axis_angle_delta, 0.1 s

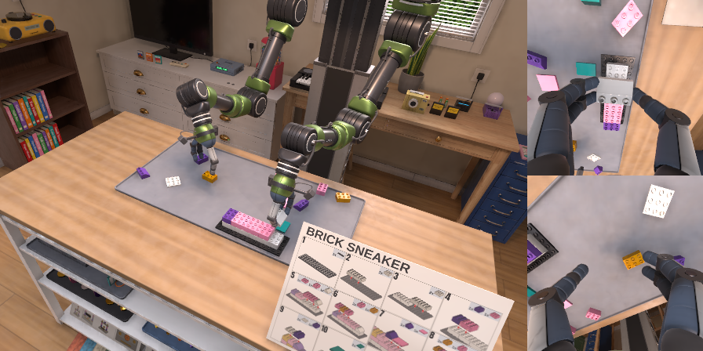R 607 -244 982, -1 -2 -100, -45 -89 2, 76, tips 0 -47 145, 12 46 146, -12 46 146. L 711 73 982, -3 0 -100, 100 -3 -3, 41, tips 0 29 144, 12 -29 147, -12 -30 146. Base. Camera 1371 286 1662, -73 -30 -61, -43 90 8

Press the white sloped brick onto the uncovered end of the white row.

right position: 0.0 0.0 -1.0; rotation: -0.25 -0.97 -0.04 0.1; gripper: 7.7; thumb: 0.0 0.0 0.0; index: 0.0 0.0 0.0; middle: 0.0 0.1 0.0
left position: 0.1 0.0 -1.0; gripper: 2.7; thumb: 0.0 -2.4 -0.8; index: 0.0 2.2 -0.6; middle: 0.0 2.1 -0.6
base: 0.0 0.0 0.0
